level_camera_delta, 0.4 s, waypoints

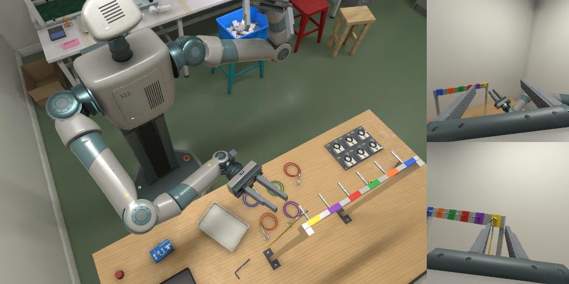R 191 823 258, 66 -32 -68, -72 -1 -70, 40. L 164 551 713, -3 7 -100, -97 -22 2, 128. Camera 1374, -1 87 50, 100 1 0

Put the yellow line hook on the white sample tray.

R536524506498512497500 L500500500500500500500
